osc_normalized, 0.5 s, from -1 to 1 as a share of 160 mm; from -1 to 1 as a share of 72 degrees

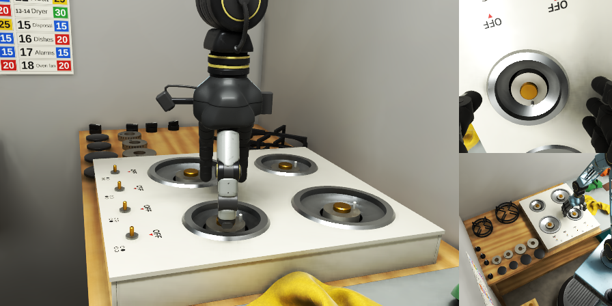R 511 -235 108, 2 0 -100, 58 81 1, 141, tips 0 -84 176, 30 81 178, 0 80 178, -30 80 178. Camera 110 -737 365, 60 74 -30, 78 -62 4

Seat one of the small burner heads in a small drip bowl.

[0.161, 0.669, 0.024, 0.001, 0.004, -0.105, -0.41, 0.000, 0.078, 0.002, 0.000, -0.110, 0.001, 0.000, -0.108, 0.000, 0.000, -0.111, 0.000]
